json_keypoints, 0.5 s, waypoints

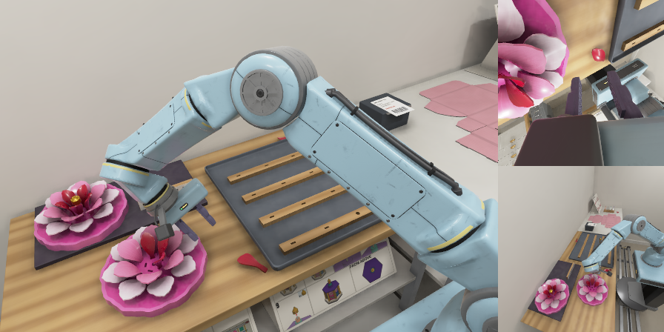R 488 297 89, -31 -41 -86, 5 -91 42, 36. Base. Camera -27 386 615, 74 -32 -59, -45 -89 -8
{"arm": {"points": [524.9, 347.0, 192.0, 486.8, 322.7, 77.4, 489.6, 272.2, 100.6]}, "base": [0.0, 0.0, 0.000]}

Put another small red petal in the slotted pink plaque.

{"arm": {"points": [519.8, 310.3, 165.1, 451.7, 288.8, 64.7, 480.2, 241.5, 70.9]}, "base": [0.0, -0.1, 0.000]}
